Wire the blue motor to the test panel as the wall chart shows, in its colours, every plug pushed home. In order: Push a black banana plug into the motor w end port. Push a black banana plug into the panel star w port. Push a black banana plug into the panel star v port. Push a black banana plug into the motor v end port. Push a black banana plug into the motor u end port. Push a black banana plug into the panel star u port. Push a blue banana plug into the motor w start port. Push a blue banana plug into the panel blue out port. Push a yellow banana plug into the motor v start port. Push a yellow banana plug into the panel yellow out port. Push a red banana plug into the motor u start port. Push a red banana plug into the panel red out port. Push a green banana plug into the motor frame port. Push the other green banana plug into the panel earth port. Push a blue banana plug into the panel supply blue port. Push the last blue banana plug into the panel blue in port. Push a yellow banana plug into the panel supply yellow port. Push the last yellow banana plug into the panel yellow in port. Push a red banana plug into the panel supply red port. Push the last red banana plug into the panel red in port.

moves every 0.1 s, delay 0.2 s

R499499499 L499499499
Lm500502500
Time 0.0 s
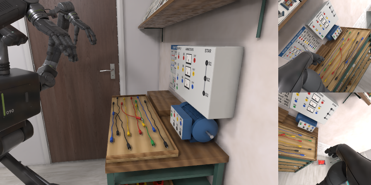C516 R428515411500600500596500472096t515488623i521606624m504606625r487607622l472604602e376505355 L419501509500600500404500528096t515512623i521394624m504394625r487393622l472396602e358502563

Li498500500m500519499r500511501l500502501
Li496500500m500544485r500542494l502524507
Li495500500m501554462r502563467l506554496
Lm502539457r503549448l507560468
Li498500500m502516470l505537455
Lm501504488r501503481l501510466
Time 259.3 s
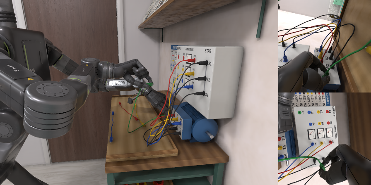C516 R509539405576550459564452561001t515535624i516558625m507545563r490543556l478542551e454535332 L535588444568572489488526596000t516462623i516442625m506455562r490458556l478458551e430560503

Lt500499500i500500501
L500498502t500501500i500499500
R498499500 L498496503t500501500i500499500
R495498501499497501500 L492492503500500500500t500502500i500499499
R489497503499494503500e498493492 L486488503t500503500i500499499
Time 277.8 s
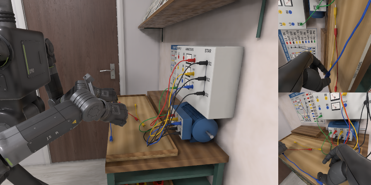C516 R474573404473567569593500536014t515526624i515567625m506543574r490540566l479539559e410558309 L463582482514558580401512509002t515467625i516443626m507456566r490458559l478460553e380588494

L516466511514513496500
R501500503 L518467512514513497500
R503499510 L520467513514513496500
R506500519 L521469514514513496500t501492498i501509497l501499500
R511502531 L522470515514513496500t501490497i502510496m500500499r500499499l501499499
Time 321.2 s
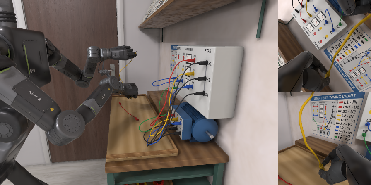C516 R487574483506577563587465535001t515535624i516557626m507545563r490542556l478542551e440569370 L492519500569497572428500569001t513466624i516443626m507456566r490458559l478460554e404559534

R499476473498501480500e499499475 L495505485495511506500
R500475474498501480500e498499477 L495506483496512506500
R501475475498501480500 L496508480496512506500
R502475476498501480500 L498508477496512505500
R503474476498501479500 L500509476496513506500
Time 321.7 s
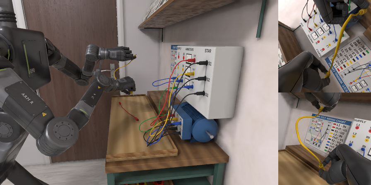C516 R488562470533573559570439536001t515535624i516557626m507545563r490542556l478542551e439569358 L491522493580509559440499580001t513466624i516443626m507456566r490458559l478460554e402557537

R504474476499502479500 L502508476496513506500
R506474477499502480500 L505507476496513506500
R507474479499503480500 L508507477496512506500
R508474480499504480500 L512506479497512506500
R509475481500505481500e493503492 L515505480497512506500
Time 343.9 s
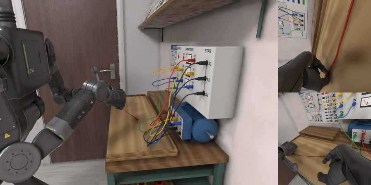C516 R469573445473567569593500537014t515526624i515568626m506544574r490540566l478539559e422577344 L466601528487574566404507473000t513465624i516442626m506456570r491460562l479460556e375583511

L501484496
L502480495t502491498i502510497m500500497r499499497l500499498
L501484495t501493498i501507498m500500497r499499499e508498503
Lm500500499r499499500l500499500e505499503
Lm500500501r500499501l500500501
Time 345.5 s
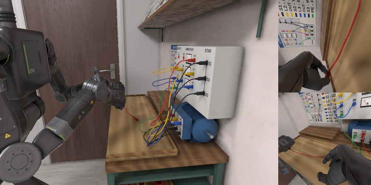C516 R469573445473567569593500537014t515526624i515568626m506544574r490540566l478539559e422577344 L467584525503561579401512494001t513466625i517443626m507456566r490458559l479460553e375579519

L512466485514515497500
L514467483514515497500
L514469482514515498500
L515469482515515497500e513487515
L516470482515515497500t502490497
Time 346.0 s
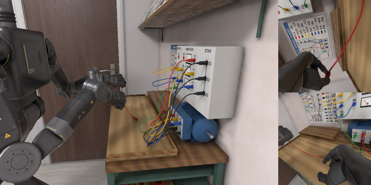C516 R470573445473567569593500537014t515526624i515568626m506544574r490540566l478539559e422577344 L474566518527539588404515523001t513466625i517443626m507456566r490458559l479460553e379575525

L517470481515515497500
R502500501 L518471481514515498500
R504500504 L517471481514515497500t502489497i501510497m500500499r500499499
R511501511 L517471482514515497500t502488496i501512496m500500498r500499498l500499499
R518504519 L516470483514515497500t502487496i501513495l500499498
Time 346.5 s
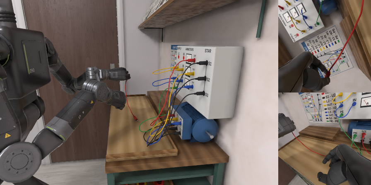C516 R470573446473567569593500537014t515526624i515568626m506544574r490540566l478539559e422577344 L483550509551515585414509550001t513465625i517443626m507456566r490458559l479460553e387568532

R525508527 L514471485511512498500t503486496i502515495m500499498r500499498
R529511532 L512472488508509499500t503484495
R530514534e521493530 L508474491505506499500t502486496i502513496
R529515536e525487525 L505475494t502491497i502509497
R527516536e523486527 L502475496i502508497m500501501r499501501
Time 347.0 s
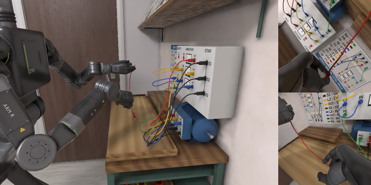C516 R481577458472567569593500537014t515526624i515568626m506544574r490540566l478539559e430575357 L491536501567497574426500567001t513465625i516443626m507455563r490457556l478459551e394561536

R525517537e517489533 L500474497t502492498l501500501
R519517536e511493535 L499473498m500501502r500501502
R512515533500501499500 L499474499l500501501
R506511524 L499478499
R502507514 L498484498
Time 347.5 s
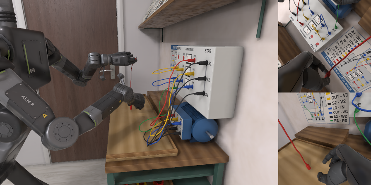C516 R493586477472567569593500538014t515526624i515568626m506544574r490540566l478539559e439570373 L493523500568496573427500568001t513465625i517443626m507456565r490458558l479459552e402557537

R500503505
L499496498
hold
hold
hold
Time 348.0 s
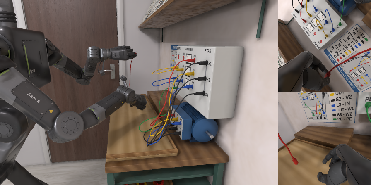C516 R494589482473567569593500537014t515526624i515568626m506544574r490540566l478539559e439569377 L492518500568496573427500568001t513465625i517443626m507456566r490458558l478460553e405556536

hold
hold
R498498498
L498499498
hold
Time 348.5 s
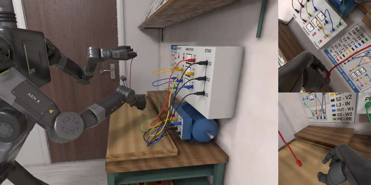C516 R494588482473567569593500537014t515526624i515568626m506544574r490540566l478539559e438569377 L492518500568496573427500568001t513465625i517443626m507456566r490458558l478460553e405556536

hold
hold
hold
hold
hold
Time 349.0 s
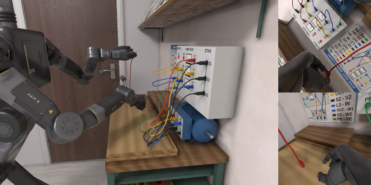C516 R494588482473567569593500537014t515526624i515568626m506544574r490540566l478539559e438569376 L492518500568496573427500568001t513465625i517443626m507456566r490458558l478460553e405556536

L499498499
hold
hold
hold
hold
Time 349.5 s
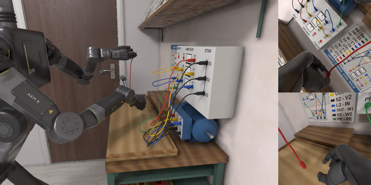C516 R494588482473567569593500537014t515526624i515568626m506544574r490540566l478539559e438569376 L492518500568496573427500568001t513465625i517443626m507456566r490458558l478460553e405556536

hold
hold
hold
hold
hold
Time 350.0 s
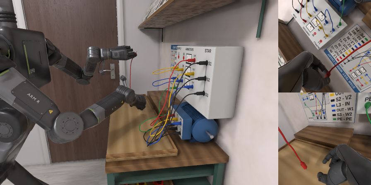C516 R494588482473567569593500537014t515526624i515568626m506544574r490540566l478539559e438569376 L492518500568496573427500568001t513465625i517443626m507456566r490458558l478460553e405556536

Lt502491497i500508498l501500501
hold
hold
hold
hold
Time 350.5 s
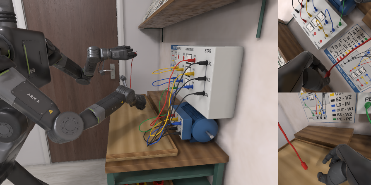C516 R494588482473567569593500537014t515526624i515568626m506544574r490540566l478539559e438569376 L492518500568496573427500568001t514465624i516442627m507456566r490458559l479460553e405556536

hold
hold
hold
hold
hold
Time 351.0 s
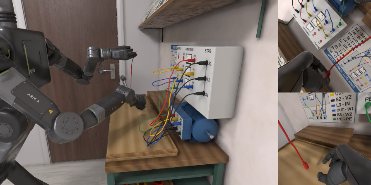C516 R494588482473567569593500537014t515526624i515568626m506544574r490540566l478539559e438569376 L492518500568496573427500568001t514465624i516442627m507456566r490458559l479460553e405556536

hold
hold
hold
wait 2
R495500509501500500500t500501500i500499500
R491500518502500500500t500504500i500495499r500500499
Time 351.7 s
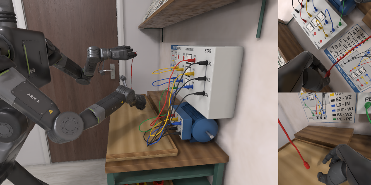C516 R494588482473567569593500537014t515526624i515568626m506544574r490540566l478539559e438569376 L492518500568496573427500568001t514465624i516442627m507456566r490458559l479460553e405556536

R488500526t500501500i500499500r500501500e500497516 Lt501492498i502509497
R488500526501500500500r500500501e504493514
R491499520r500500501e505493510
R494498511e504495506
R497499504e503497502
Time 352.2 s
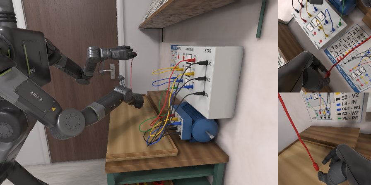C516 R489589493473566570593499537012t515528624i515566626m506544574r490540566l478539559e439568383 L492518500568496573427500568001t513465625i517443626m507456566r490458559l479460553e405556536

hold
hold
R499498499
Rt500504500i500494500
hold
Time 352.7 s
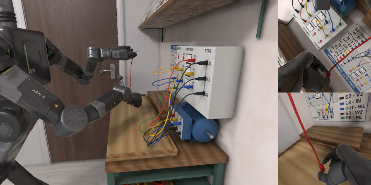C516 R488589495473566570593499537012t515528624i515566626m506544574r490540567l478539559e440567383 L492518500568496573427500568001t513465625i517443626m507456566r490458559l479460553e405556536

Rt499504500i500494500
Rt500504500i501494500
Ri501494500
Rt500504500i501493499
Rt500503499i500495498r500500499
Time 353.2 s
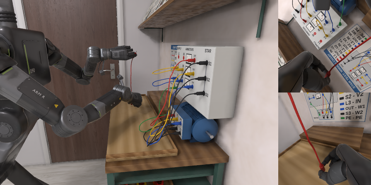C516 R488589495473566570593499537003t515533624i516558626m506544574r490540567l478539559e440567383 L492518500568496573427500568001t513465625i517443626m507456566r490458559l479460553e405556536

Rt501508498i501492497m500500497r500500497l501500498
Rt501511496i502491496
Rm500500497r500500497l501500497
R499495499t501511497i502490497m500500497r500500497
R499488499m500500497r500500497l500500498e509493496
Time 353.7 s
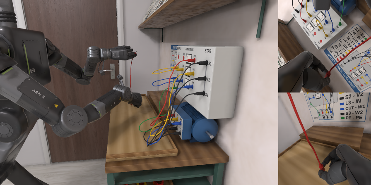C516 R488589495473566570593499537002t515534624i517557625m506544571r490540563l479539557e440567383 L492518500568496573427500568001t513465625i517443626m507456566r490458559l479460553e405556536

R500482499m500500497r500500497l500500498e515487492
R500480499e517485492
R499484499i501489496m500500497r500500497l500501498e512488494
R499491499
Rm500500497r500501498l500501498
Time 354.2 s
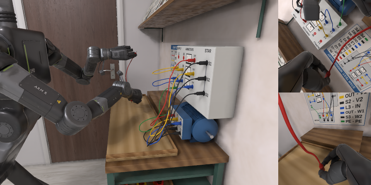C516 R488582495473566570593499537002t515534624i517557626m506544567r490540559l479540554e445562381 L492518500568496573427500568001t513466625i517443626m507456566r490458559l479460553e405556536

hold
Rm500501498r500501499l500501498
R499498498
R498497496499501497500t502512496i502489496r499501499
R497494492498502493500m500500499
R497491487496503488500r499501499
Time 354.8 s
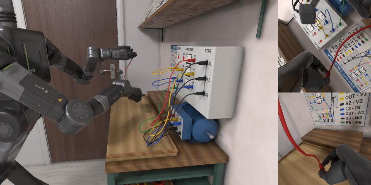C516 R488581494474566570593498536002t515533624i516556626m506545563r490541557l478541551e446562380 L492518500568496573427500568001t513466625i517443626m507456566r490458559l479460553e405556536

R497487482495504485500i501488496r500502499
R496484479494505482500
R496482477494506481500
R496478475495506480500 L498499497499502501500t501491498i501507498m500500501r500500501
R497476473495505481500e496504482 L497499494497504503500
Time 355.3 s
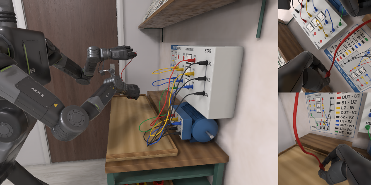C516 R488576486498576565592476531002t516534624i516557626m506545563r490543556l478542551e443566374 L492518500568496573427500568001t513466625i517443626m507456566r490458559l479460553e405556536

R498473473495505481500e499501482 L496498489495507504500
R498472473495505481500e500500483 L495497485494510505500t501492498
R499470473495506481500e500500485 L495496482494513505500
R500469474495506481500e501499487 L496496480494513505500
R501468476495506481500e501498488 L497497477494514506500
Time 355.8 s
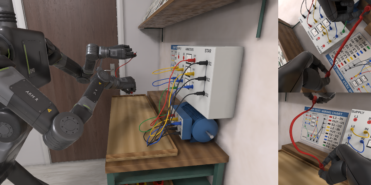C516 R489562472530576557582449525002t516534624i516557626m506545563r490543556l478542551e441567365 L491518494578507563437501578001t513465625i517442626m507456566r490458559l479460554e405553539

R502468476495506480500e502497489 L499498474494514506500
R503468477496506480500e503495489 L502497473495514506500
R504469478496507481500 L506498474495514506500
R506467479496507481500 L510498476495514506500i500509497
R507467480495507481500 L513498478495514506500
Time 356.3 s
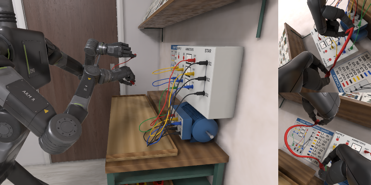C516 R492546460560565547564426522002t516534624i516556626m506545563r490543556l478542551e443565359 L492518482589520542457504590001t513465625i517442626m507456566r490458559l479460554e408549539

R509467481495507481500 L517498480495514507500t502490497i501510497r500500499
R510467482495508481500e509489494 L520497483494514507500t502491498i501508498
R512468482495509482500 L522497486494513507500
R513468484494509482500 L523497489494512508500t502490497i501510497m500500499
R515469485494509482500 L525497491494512509500t502491497i501509497l500499499
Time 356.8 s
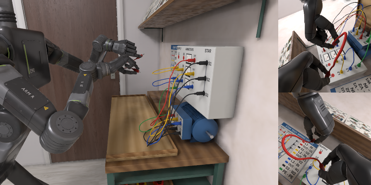C516 R497530451583545533540411522002t516534624i516556626m506545563r490543556l478542551e446561356 L502518472592534518478509597001t513465625i516442627m507456566r490458559l479460554e415544538

R517469486494509483500 L527497493493511509500t502490497i502510497
R520471487493510484500e512484498 L527497495493509510500t502491497i501508497
R522472488492510484500e513482499 L527497496492507511500t502492498i501507498
R525473489491511484500t500511497e513482500 L527496497491504511500m500500501l500501501
R527475491491511484500e512483502 L527497498490503512500r500500501
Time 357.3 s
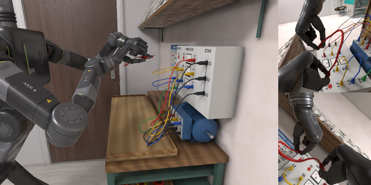C516 R508514444597521514517406529002t516534624i516556626m506545563r490543556l478542551e452554355 L515518469587550497492519598001t513465625i516443626m507456566r490458559l478459553e424538535

R530478493491510485500 L527497499490501512500
R532481495490510486500 L527497500490500511500
R533484497489510486500 L524497501490501510500
R531488498489510485500 L521497502490501509500
R528492499490508485500e509485507 L518497502491502507500
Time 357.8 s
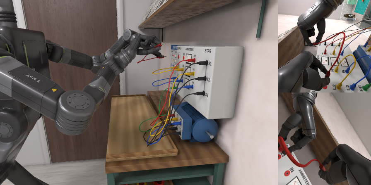C516 R524503440600496494499410543002t515533624i516556626m506545562r490543556l478542551e457546357 L529518468575565485490534593001t513465625i516442627m507456567r490458559l478460554e434534526

R524495500490507486500t502512496 L516499501494502505500
R522497500492506489500 L515498501497501503500
R519498501495504491500 L514498501
R515498501497502494500 L512498500
R510498500498501497500 L509499500
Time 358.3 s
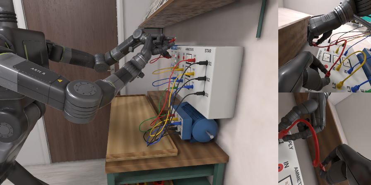C516 R537500441595473484486419557002t515534624i516556626m506545562r490543556l478542551e461540362 L538518469569569476489542590001t513465625i516442627m507456567r490458559l478460554e439531520

hold
L500498499
hold
hold
hold
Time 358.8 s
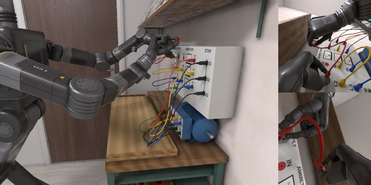C516 R540500441594470484484420558002t515534624i516556626m506545562r490543556l478542551e461539363 L540518470569569477489542590001t513465625i516442627m507456567r490458559l478460554e441529518

L500499499500500499500
L501499499
L502499499500499499500
L503499499500499499500
L504499499
R499499499 L505499499500500499500
